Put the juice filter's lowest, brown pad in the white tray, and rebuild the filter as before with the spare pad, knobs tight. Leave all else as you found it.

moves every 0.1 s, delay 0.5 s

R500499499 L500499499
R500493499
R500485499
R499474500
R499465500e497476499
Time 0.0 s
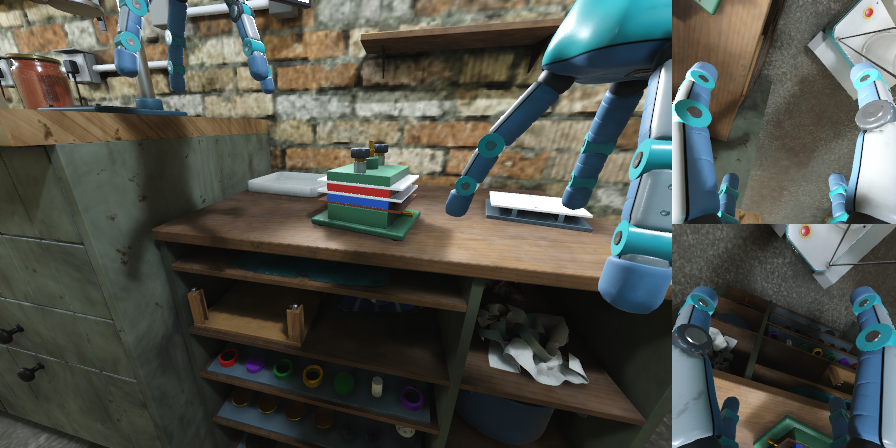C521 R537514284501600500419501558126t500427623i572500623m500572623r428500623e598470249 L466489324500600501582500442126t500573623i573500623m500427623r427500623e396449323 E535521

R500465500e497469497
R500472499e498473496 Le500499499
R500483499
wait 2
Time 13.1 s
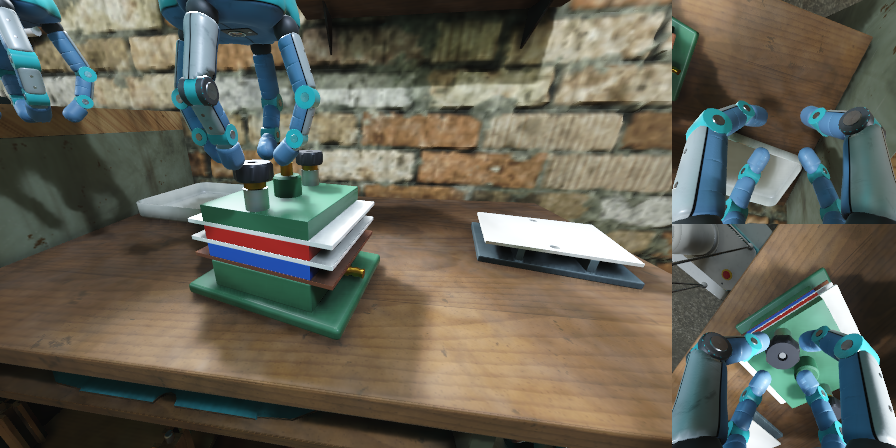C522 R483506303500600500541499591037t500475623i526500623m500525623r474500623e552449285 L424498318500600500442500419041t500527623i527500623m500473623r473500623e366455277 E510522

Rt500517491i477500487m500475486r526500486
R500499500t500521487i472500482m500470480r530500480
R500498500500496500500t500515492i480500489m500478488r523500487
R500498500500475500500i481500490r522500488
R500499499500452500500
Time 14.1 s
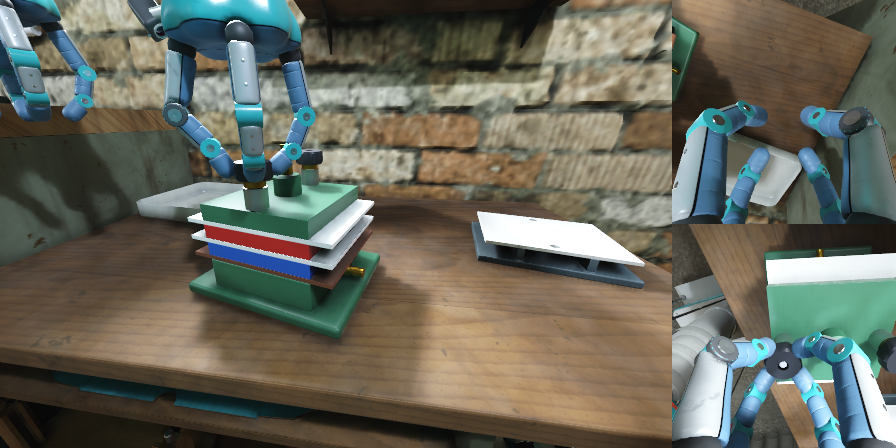C522 R483508303500600500587500550024t500481622i518500622m500518622r481500623e552449285 L424497318500600500442500419041t500527623i527500623m500473623r473500623e366455277 E510522

R500499500500440500500t500516492i480500489m500478488r523500487
R500498500500440500500t500517491i478500487m500476486r525500485
R499498500500439500500t500515492i480500489m500478487r523500487e500506501
R499498500501439500500t500518490i477500486m500475485r526500484
R499498500501439500500t500520488i474500484m500472482r529500481
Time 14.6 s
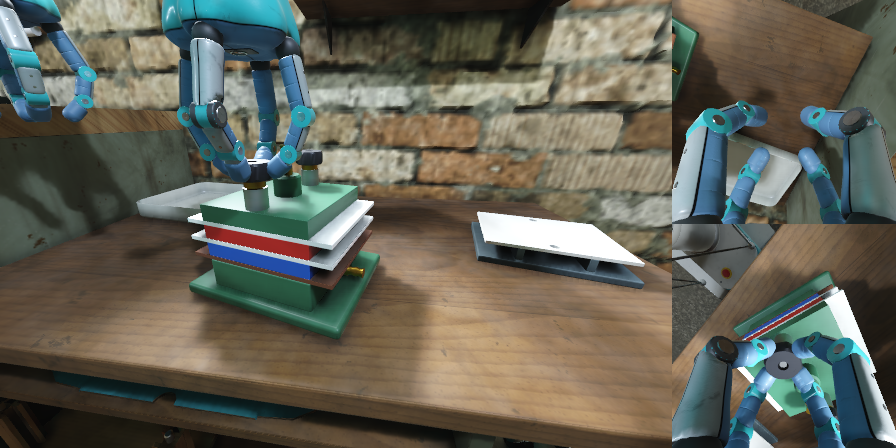C522 R483508302500600500493500600024t500481622i518500622m500518622r481500622e553454287 L424497318500600500442500419041t500527623i527500623m500473623r473500623e366455277 E510522

R499498500500439500500t500522486i471500481m500469479r531500478
R499498500500440500500e499505501
R499498500501440500500i471500480r531500478
R499498500501439500500t500523486i470500479m500468477r532500477
R499498500500440500500t500523485i469500478m500467476r533500476e500503500
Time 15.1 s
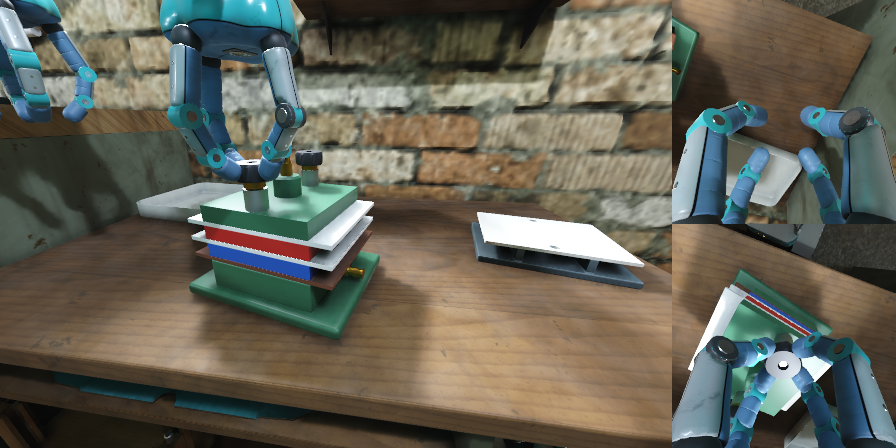C522 R483509302500600500407500537024t500481622i518500622m500518622r481500622e553458288 L424498318500600500442500419041t500527623i527500623m500473623r473500623e366455277 E510522

R499498500500440500500
R499498499501440500500
R499498499501439501500
R499498500500439500500e500501500
R499498500500439500500t500518490i475500485m500473483r527500483
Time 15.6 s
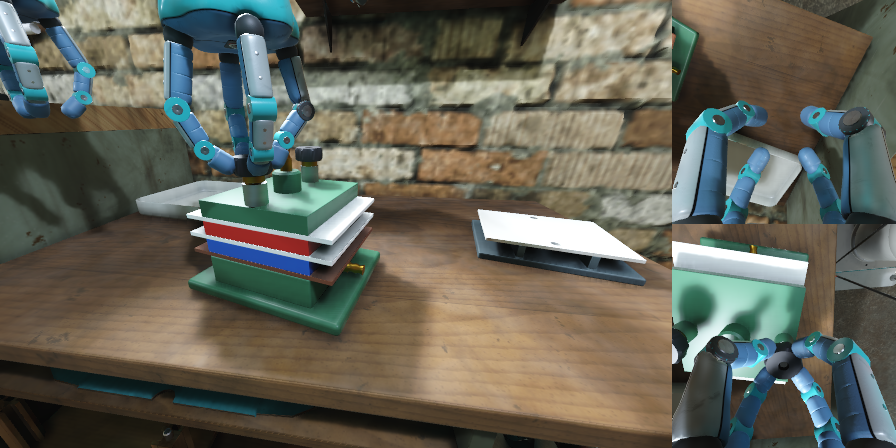C522 R483508302500600500426500432023t500482622i518500621m500518622r482500622e553460288 L424497318500600500442500419041t500527623i527500623m500473623r473500623e366455277 E510522

R499498499501440500500t500506497i491500496m500490496r510500496
R499497499501448500500t500499500i501500500m500501500r499500500
R499494499500490500500t500498500i502500500m500502500r498500500
R499492499500534500500t500497500i503500500m500503500r498500500e499493499
R499491499500555500500t500496500i503500500m500503500r497500500e501490498
